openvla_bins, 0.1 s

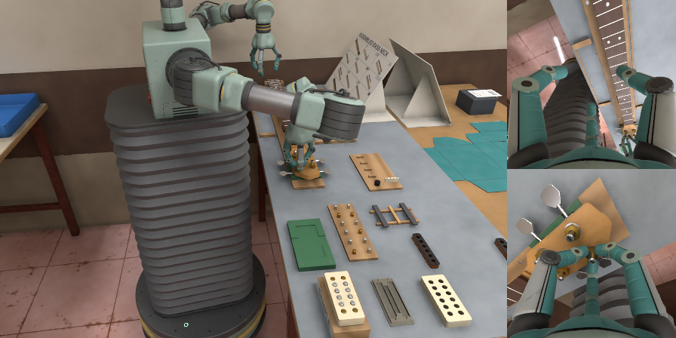R 144 -15 1222, 3 84 54, -88 28 -38, 13, tips 0 -14 146, 14 6 145, -11 9 145. L 43 -414 1591, 3 84 54, 96 -17 21, 81, tips 0 49 147, 42 -24 146, -42 -25 147. Base. Camera 709, -2 -84 -55

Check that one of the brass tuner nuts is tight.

128 128 128 128 128 128 27 128 128 128 128 128 128 128 128 128 128 128 128 128 128 128 146 128 128 128 128 128 128 128 128 128 128 128 128
